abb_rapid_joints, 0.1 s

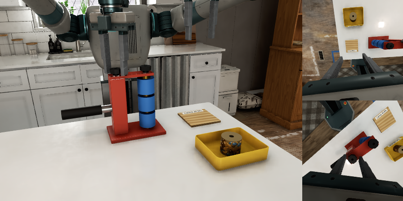R joints 124 20 -113 100 120 -77 110, 569 -61 223, 0 0 -100, 66 75 0, 52. L joints 118 45 -89 109 -64 103 -103, 518 232 309, 0 0 -100, 17 -98 0, 80. Torso joints 725. Base. Camera 1287 -101 388, -92 19 -35, 21 98 -2
T_ROB_R: MoveAbsJ [123.7,20.5,-112.8,99.5,120.0,-76.9,110.4], vmax, fine, tool0;
T_ROB_R: g_MoveTo 51.6;
T_ROB_L: MoveAbsJ [118.1,44.9,-89.0,108.8,-64.3,102.9,-102.9], vmax, fine, tool0;
T_ROB_L: g_MoveTo 79.5;
Set_torso [725.4];
Set_base [0.0,0.0,0.0];

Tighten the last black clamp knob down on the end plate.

T_ROB_R: MoveAbsJ [123.8,20.5,-112.6,99.3,120.3,-77.3,110.2], vmax, fine, tool0;
T_ROB_R: g_MoveTo 52.2;
Set_base [0.0,-0.1,0.0];
